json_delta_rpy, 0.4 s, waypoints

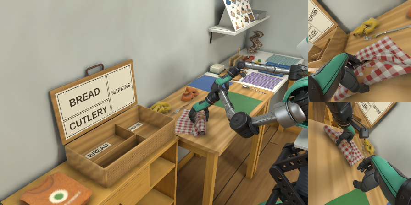R 576 -190 909, 2 2 -100, 69 72 3, 35, tips 15 22 124, 21 72 125, 4 72 125, -13 72 121, -27 75 109. L 600 23 834, -1 0 -100, -88 -48 1, 62, tips 16 1 124, 21 -77 125, 4 -75 126, -13 -73 122, -28 -70 110. Base. Camera -87 1342 1712, 54 -70 -46, -80 -61 0

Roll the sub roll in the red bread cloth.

{"right": {"position": {"x": 0.0, "y": -0.1, "z": -0.1}, "thumb": {"thumb_x": -0.2, "thumb_y": -0.4, "thumb_z": 0.5}, "middle": {"middle_x": 0.0, "middle_y": 0.1, "middle_z": 0.0}, "ring": {"ring_x": 0.0, "ring_y": 0.1, "ring_z": 0.0}, "little": {"little_x": -0.6, "little_y": -0.4, "little_z": 0.3}}, "left": {"position": {"x": -16.9, "y": 5.1, "z": -1.7}, "rotation": {"roll": -7.0, "pitch": 12.9, "yaw": -7.3}, "grip": 0.49, "thumb": {"thumb_x": -0.5, "thumb_y": -10.8, "thumb_z": 0.9}, "index": {"index_x": -0.1, "index_y": 5.3, "index_z": -0.5}, "middle": {"middle_x": 0.1, "middle_y": 4.2, "middle_z": -0.8}, "ring": {"ring_x": 0.1, "ring_y": 1.2, "ring_z": -0.2}, "little": {"little_x": 0.1, "little_y": -0.2, "little_z": 0.0}}, "base": {"forward": 0.0, "left": -0.1, "turn_left": 0.0}}
